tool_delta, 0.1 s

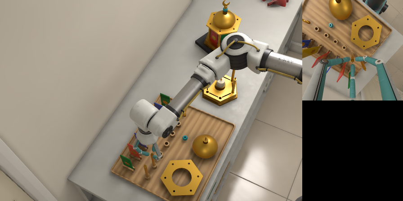R -101 1285 609, 0 100 0, -41 0 -91, 20, tips 0 -16 199, 14 8 199, -14 8 200. Base. Camera 2274, -7 83 55, 100 8 0

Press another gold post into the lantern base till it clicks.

R500500502500500500500t500500500i500500500m501500500 B500500500
